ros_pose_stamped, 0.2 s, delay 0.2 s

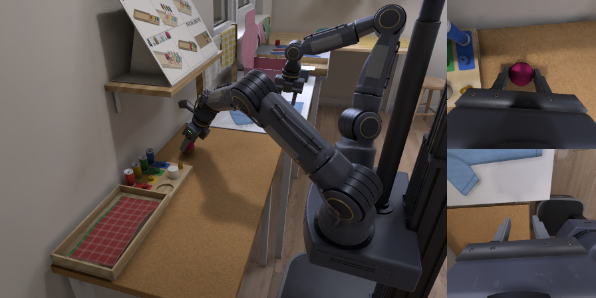R 344 -324 892, 9 1 -100, -99 -9 -9, 46. L 645 -49 802, 50 -5 -87, -10 -100 0, 50. Base. Camera 104 907 1405, 33 -80 -50, -93 -37 -1
right_pose: {position: {x: 0.3436, y: -0.3237, z: 0.8917}, orientation: {x: -0.737, y: 0.674, z: -0.032, w: 0.032}}
right_gripper: {position: 0.0456}
left_pose: {position: {x: 0.6446, y: -0.0486, z: 0.8017}, orientation: {x: 0.965, y: -0.048, z: 0.258, w: 0.013}}
left_gripper: {position: 0.0501}
base: {forward: 0.0000, left: 0.0000, turn_left: 0.000}

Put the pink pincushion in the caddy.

right_pose: {position: {x: 0.3436, y: -0.3236, z: 0.8918}, orientation: {x: -0.737, y: 0.674, z: -0.032, w: 0.033}}
left_pose: {position: {x: 0.6110, y: -0.0239, z: 0.8245}, orientation: {x: 0.965, y: -0.037, z: 0.258, w: 0.012}}
left_gripper: {position: 0.0452}
base: {forward: 0.0000, left: -0.0001, turn_left: 0.000}
